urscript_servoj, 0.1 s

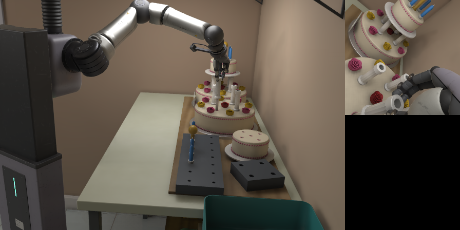R joints 124 0 -70 92 94 -71 -94, 474 -450 232, 1 -1 -100, 100 2 1, 16, tips 11 25 104, 20 53 105, 6 53 105, -8 36 47. Torso joints 774. Base. Camera -799 -1044 547, 80 51 -32, 54 -84 3
servoj([2.1701, 0.0066, -1.2294, 1.5972, 1.6365, -1.2389, -1.6414])
rq_move(206)
set_thumb([0.011, 0.025, 0.104])
set_index([0.020, 0.053, 0.105])
set_middle([0.006, 0.053, 0.105])
set_ring([-0.008, 0.036, 0.047])
set_torso([0.774])
set_base([0.000, 0.000, 0.0000])

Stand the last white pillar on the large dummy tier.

servoj([2.1505, 0.0136, -1.2232, 1.5958, 1.6478, -1.2369, -1.6473])
rq_move(255)
set_thumb([0.017, 0.063, 0.083])
set_index([0.017, 0.035, 0.097])
set_middle([0.004, 0.033, 0.095])
set_ring([-0.008, 0.035, 0.047])
set_torso([0.773])
